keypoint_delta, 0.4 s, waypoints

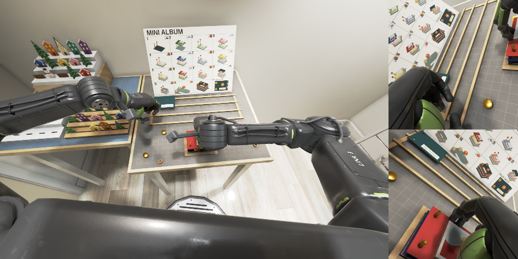R 21 488 285, 0 100 2, -10 -2 99, 62, tips 15 8 125, 24 85 126, 6 85 125, -10 40 64, -21 39 58. L -172 448 350, 0 100 0, -63 0 -77, 9, tips 17 -30 106, 18 -64 108, 6 -43 74, -10 -40 66, -22 -39 59. Base. Head 5 57. Camera 546, 0 84 55, 100 0 0

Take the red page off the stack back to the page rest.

R500479500498500515501501485t501512499i499495500m500494499r500500496l501501497 L500500500498500497503500504t500500500i500500500m500500500r500500500l500500499 B500500500
